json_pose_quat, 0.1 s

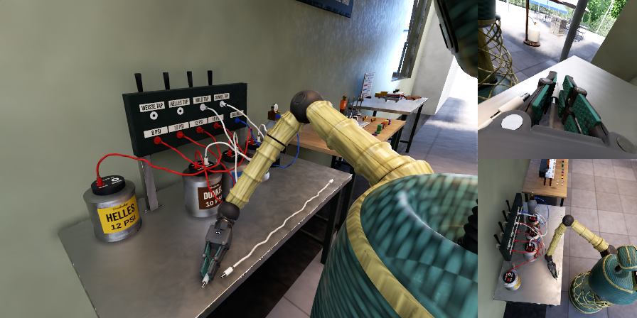R 544 40 29, -52 80 -31, 84 55 0, 14. Base. Camera 81 315 638, 69 -60 -39, -66 -75 0
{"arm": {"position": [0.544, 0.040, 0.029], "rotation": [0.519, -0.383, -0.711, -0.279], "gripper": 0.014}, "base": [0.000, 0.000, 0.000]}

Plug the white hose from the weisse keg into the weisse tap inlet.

{"arm": {"position": [0.543, 0.040, 0.030], "rotation": [0.518, -0.384, -0.712, -0.279], "gripper": 0.000}}
